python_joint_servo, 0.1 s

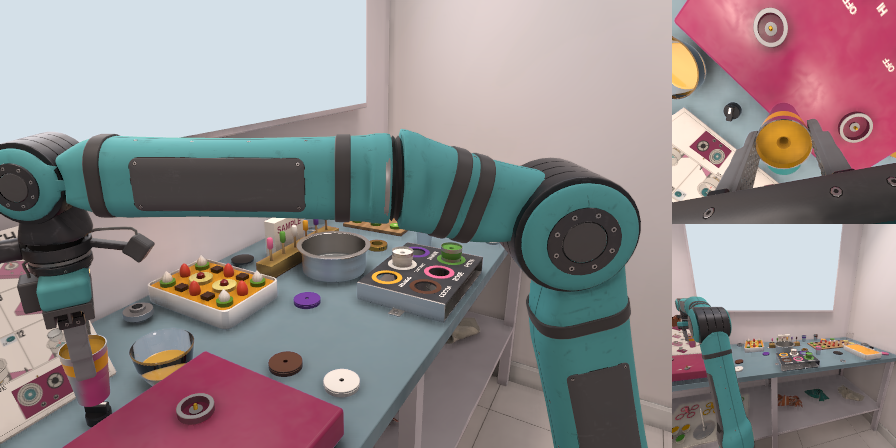R joints -45 10 78 0 91 -29, 554 498 189, 1 0 -100, -96 26 -1, 50. Base. Camera -16 603 524, 69 -64 -33, -68 -73 -2
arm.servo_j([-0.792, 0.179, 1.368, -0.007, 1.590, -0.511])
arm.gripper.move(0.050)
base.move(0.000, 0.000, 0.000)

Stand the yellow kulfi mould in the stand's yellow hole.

arm.servo_j([-0.795, 0.162, 1.379, -0.005, 1.599, -0.507])
arm.gripper.move(0.040)
